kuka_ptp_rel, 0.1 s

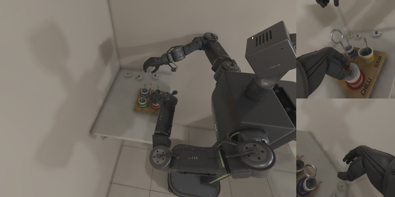R joints 96 85 -89 138 45 -58 50, 482 -282 252, 41 -10 -91, 90 24 37, 33, tips 12 16 105, 18 62 105, 4 62 105, -11 63 103, -23 64 92. L joints 62 6 -84 105 27 -67 75, 419 -192 92, -2 -32 -95, -86 49 -15, 11, tips 13 -27 104, 18 -50 105, 4 -50 105, -10 -45 102, -23 -46 92. Torso joints 748. Camera 387 398 804, 9 -64 -77, -99 -15 1

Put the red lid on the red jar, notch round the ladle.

R: GRIP(32.9)
L: PTP_REL {A1 -0.17, A2 -0.02, A3 -0.10, A4 -0.13, A5 -0.19, A6 0.14, A7 0.00}
L: GRIP(0.0)
